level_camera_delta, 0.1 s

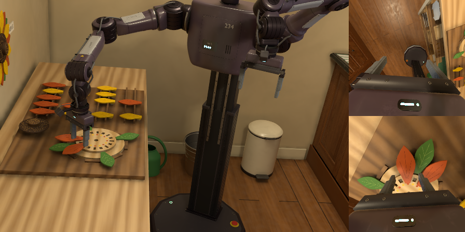R -279 902 1454, -1 100 0, -75 0 66, 63. L 333 558 1304, 0 100 0, -93 0 37, 110. Base. Camera 980, 5 46 88, 99 -10 0

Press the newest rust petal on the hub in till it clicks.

R510504511500500500460 L500500500 B500500500
